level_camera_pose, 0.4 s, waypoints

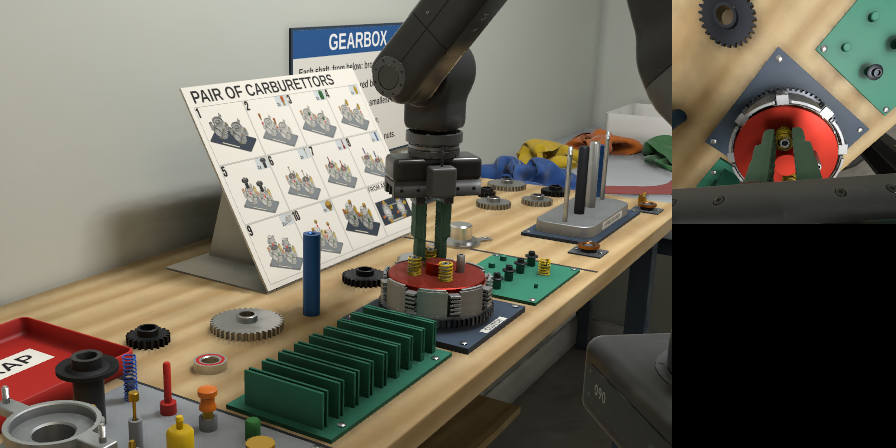R 123 319 1083, 0 100 0, 98 0 20, 16. Base. Camera 394, 0 26 97, 100 -1 0
R531580521500600500598500520016 B500500500

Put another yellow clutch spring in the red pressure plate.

R531580521500600500598500520031
